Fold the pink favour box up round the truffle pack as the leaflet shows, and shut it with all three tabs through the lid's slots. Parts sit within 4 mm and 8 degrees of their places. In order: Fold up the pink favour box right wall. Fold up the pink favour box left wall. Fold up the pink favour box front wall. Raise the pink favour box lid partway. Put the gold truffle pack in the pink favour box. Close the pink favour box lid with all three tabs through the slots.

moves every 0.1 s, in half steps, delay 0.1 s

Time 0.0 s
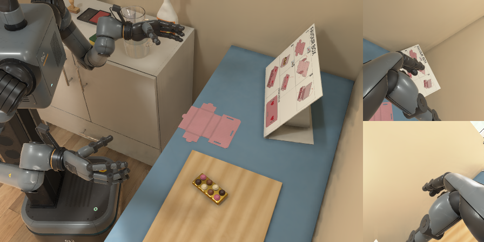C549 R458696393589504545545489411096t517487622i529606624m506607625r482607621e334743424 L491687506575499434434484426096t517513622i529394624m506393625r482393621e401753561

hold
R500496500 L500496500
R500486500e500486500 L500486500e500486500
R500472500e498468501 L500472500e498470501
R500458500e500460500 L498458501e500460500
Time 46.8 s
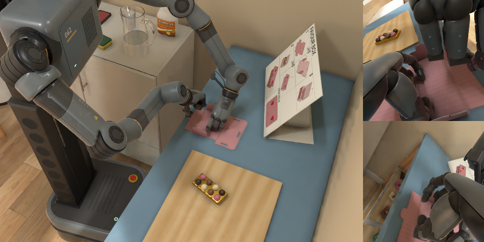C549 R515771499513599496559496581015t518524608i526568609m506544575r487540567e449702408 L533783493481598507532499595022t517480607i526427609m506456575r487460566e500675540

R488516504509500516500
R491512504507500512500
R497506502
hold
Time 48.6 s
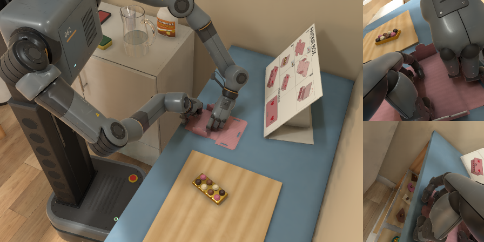C549 R512782500502600502559498581013t518525607i526566609m506544575r487540567e450703411 L533783493481598507532499595023t517481607i526427609m506456575r487460566e499675540

R503502500i500495500
Rt500502500i500495500
Ri500498500 Lt500500501i500501500
Rt500503501i500501500 Lt501497500i500504499m500500497r500500497
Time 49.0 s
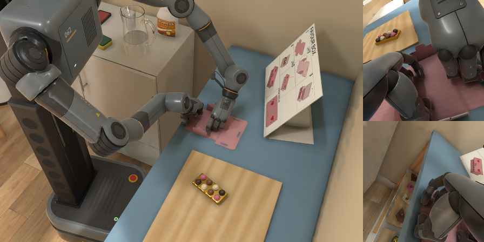C549 R512782500502600502559498581008t518528607i525561609m506544575r487540567e450703411 L533783493481598507532500595024t517482607i526427609m506456575r487460566e499675540

Rt500501500i500498499
Rt500502499i500496498m500500497r500500497 Lt501497500m500500497r500500497
Lt500500501i500497501m500500502r500500503
Rt500503499i500495498m500500497r500500497 Lm500500503r500500503
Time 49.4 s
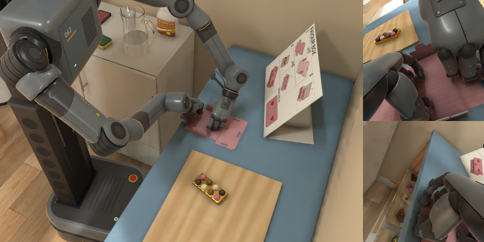C549 R512782500502600502559498581007t518529607i525561609m506544573r487540565e450703411 L533783494481598507532499595020t518480606i526431608m506456572r487460563e499675540

Rm500500497r500500497
R502494499m500500497r500500497 Lt499501502
R502486499m500500497r500500497 Li500498501
R502482499
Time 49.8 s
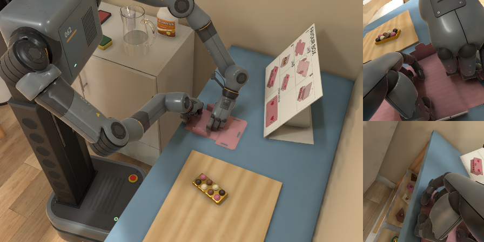C549 R512782500502600502559498581007t518529607i525561609m506544570r487540562e450703411 L533783494481598507532499595021t517480607i526428609m506456575r487460566e499675540

R503480498m500500497r500501498 Lt500502501
R506480498t500502500i500499500m500500497 Lt500502502
R509480498t499501501i500504502m500500506r500500506 Li500498500
R509482498498500494500m500499508r500499507
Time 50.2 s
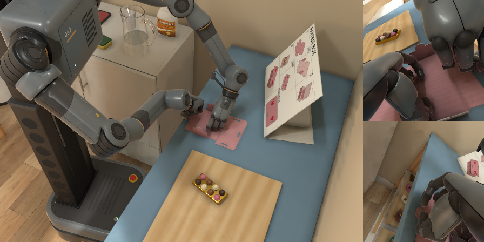C549 R512778500502600502559498581002t518532606i525557607m506544567r487541559e450701409 L533783493481598507532499595022t517480607i526427609m506456575r487460566e500674540

R509484496493500488500t500500501m500500507
R512486493491500482500r500500503 Li500501500
R517488492490500477500
R521492491488500474500
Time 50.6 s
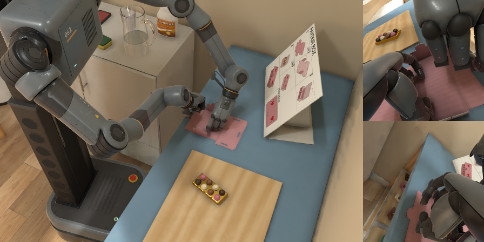C549 R515773499511599498559496581003t517532608i525560609m506543574r487540566e449702408 L533783493481598507532499595023t518480608i526426609m506456575r487460566e500674540

R523496490485500471500 Lt499502502
R524498489487500472500
R524502489486500475500
R524506489487500472500 Lt499502501
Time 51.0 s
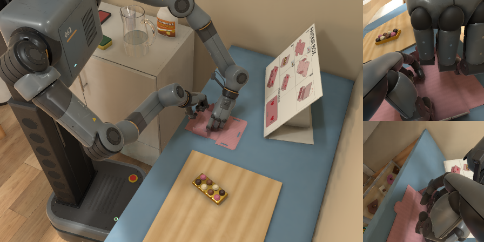C549 R521772495533594486557492582004t517532608i525561609m506544574r487540567e445706410 L533783493481598507532499595022t517480608i526427609m506456575r487460566e500674540

R523510490487498472500e485516514
R521518491487498477500e488514517
R520524493492500483500e487514520
R515528494498500491500e491512517
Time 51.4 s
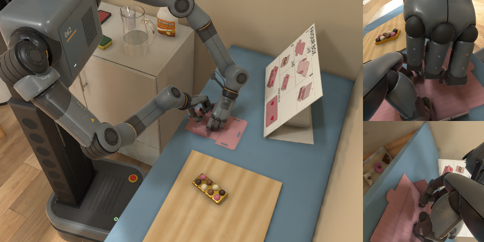C549 R526774493548585478555490583004t517532608i525561609m506544574r487540567e443709412 L533783493481598507532499595022t517480607i526427609m506456575r487460566e500674540

R509530496 Lt499502502
R506522498
R503514498500500500500
hold
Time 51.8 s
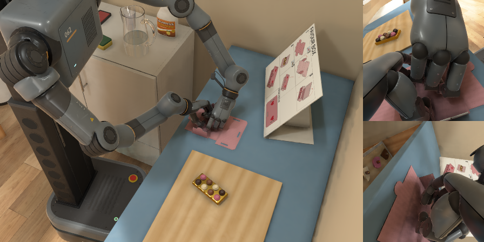C549 R528780492551583478555489583004t517532608i525561609m506544574r487540567e441711416 L533783493481598507532499595023t517481607i526427609m506456575r487460566e500674540

R500500500
R498488501500500503500
R497474502502500506500
R489468506507500512500
